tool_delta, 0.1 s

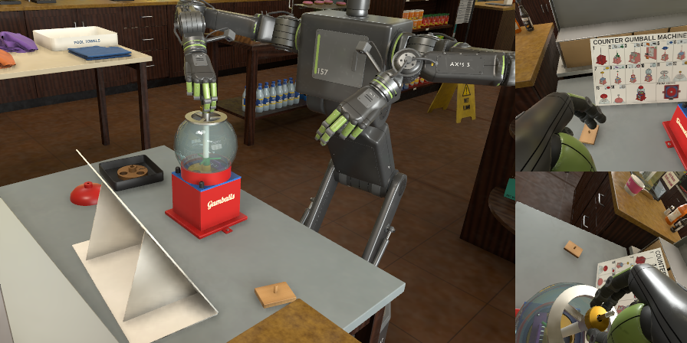R -118 382 1198, 1 100 0, 32 0 -95, 21, tips 13 29 124, 24 64 125, 7 65 125, -10 40 61, -21 40 55. L 191 380 1034, -40 86 31, 60 -1 80, 70, tips 15 -5 125, 24 -89 125, 6 -89 125, -10 -41 66, -21 -39 60. Base. Camera 722, 2 43 90, 100 -5 0

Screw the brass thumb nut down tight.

R501501500500500541485t505521493i498487496m499489495r500500498l500500499 L500499500500500500499t500500500i500501500m500500500r500500500l499500500 B500500500
